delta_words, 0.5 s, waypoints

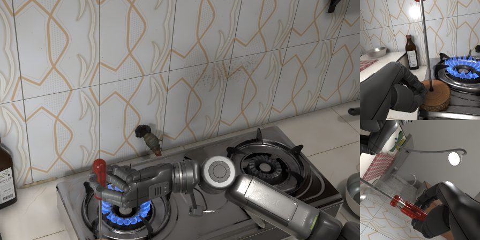R -82 748 740, -87 4 48, -48 1 -87, 17, tips 14 31 124, 23 63 125, 5 63 125, -10 43 56, -22 41 51. L -86 985 708, 10 76 64, 74 38 -56, 0, tips 14 -42 123, 22 -51 126, 4 -50 125, -13 -51 122, -28 -53 109. Base. Camera 1016, 6 63 78, 100 -9 0

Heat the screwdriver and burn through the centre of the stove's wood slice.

R down 3 tipaway 0 close 15t503524491i499487495m500487495 L down 4 tipaway 0t501497500i500503499m500501500
